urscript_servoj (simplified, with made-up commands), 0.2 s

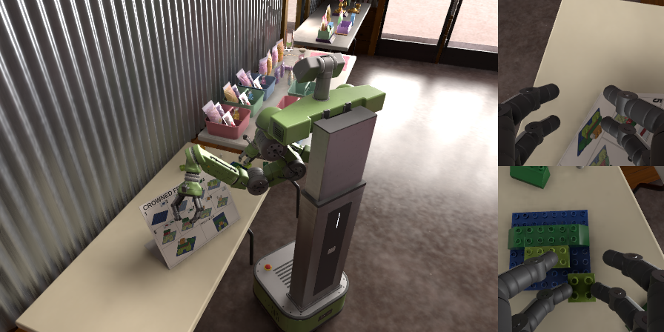R joints -43 -31 78 65 20 -105 148, 459 81 77, 47 13 -87, 28 -96 0, 44, tips 18 -30 147, 18 30 147, -18 17 145, -18 -17 145. L joints 70 -37 95 74 90 138 -97, 74 607 233, -45 46 -77, 71 71 0, 43, tips 18 30 146, 18 -30 147, -18 -30 147, -18 30 147. Torso joints 598. Base. Camera -924 959 1279, 67 -43 -60, -54 -84 1
right: servoj([-0.7518, -0.5420, 1.3695, 1.1390, 0.3497, -1.8241, 2.5782])
right: rq_move(166)
right: set_thumb([0.018, -0.030, 0.147])
right: set_index([0.018, 0.030, 0.147])
right: set_middle([-0.018, 0.017, 0.145])
right: set_ring([-0.018, -0.017, 0.145])
left: servoj([1.2231, -0.6481, 1.6604, 1.2845, 1.5775, 2.4014, -1.6888])
left: rq_move(167)
left: set_thumb([0.018, 0.030, 0.146])
left: set_index([0.018, -0.030, 0.147])
left: set_middle([-0.018, -0.030, 0.147])
left: set_ring([-0.018, 0.030, 0.147])
set_torso([0.598])
set_base([0.000, 0.000, 0.0000])

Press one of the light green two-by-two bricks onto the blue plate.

right: servoj([-0.7595, -0.5379, 1.3678, 1.1329, 0.3429, -1.8251, 2.5945])
right: set_middle([-0.018, 0.003, 0.139])
right: set_ring([-0.018, -0.003, 0.138])
left: set_index([0.018, -0.030, 0.146])
left: set_middle([-0.018, -0.030, 0.146])
left: set_ring([-0.018, 0.030, 0.146])
set_base([0.000, 0.000, -0.0002])
